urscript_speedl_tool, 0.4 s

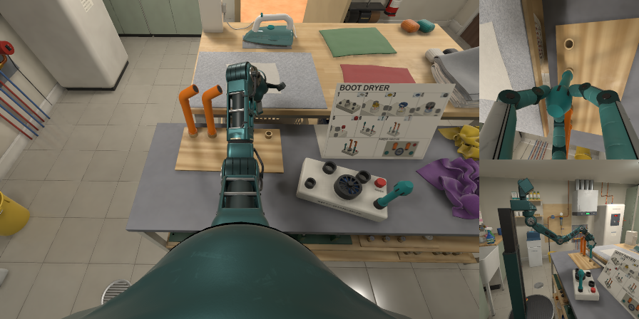R 46 565 606, 2 97 24, -55 21 -81, 34, tips 0 -25 151, 23 13 152, -22 13 152. Base. Camera 1554, 0 84 55, 100 0 0

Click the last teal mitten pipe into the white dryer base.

speedl(in_tool([0.183, 0.033, -0.090, -0.01, 0.04, 0.23]), a=5)
rq_move(221)
set_thumb([0.000, 0.006, -0.002])
set_index([-0.008, -0.003, -0.005])
set_middle([0.005, -0.003, -0.003])
set_base([0.000, 0.000, 0.000])
